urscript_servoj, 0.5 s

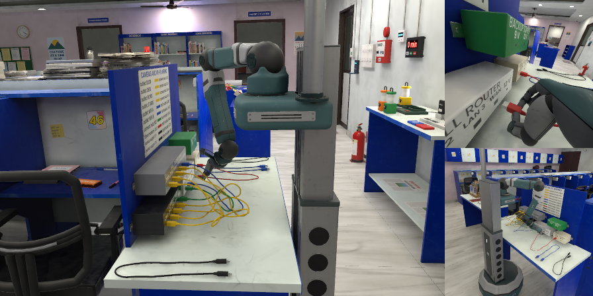R joints 55 83 120 -73 45, 322 -310 34, 54 -3 -84, 2 -100 5, 4, tips 19 33 107, 18 58 108, 6 45 62. Torso joints 849. Base. Camera 96 1180 546, 9 -97 -24, -100 -8 -3
servoj([0.9535, 1.4515, 2.1002, -1.2822, 0.7822])
rq_move(245)
set_thumb([0.019, 0.033, 0.107])
set_index([0.018, 0.058, 0.108])
set_middle([0.006, 0.045, 0.062])
set_torso([0.849])
set_base([0.000, 0.000, 0.0000])

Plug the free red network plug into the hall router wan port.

servoj([0.9118, 1.4323, 2.0828, -1.2365, 0.7669])
rq_move(255)
set_thumb([0.019, 0.040, 0.103])
set_index([0.020, 0.049, 0.103])
set_base([0.000, 0.000, 0.0003])
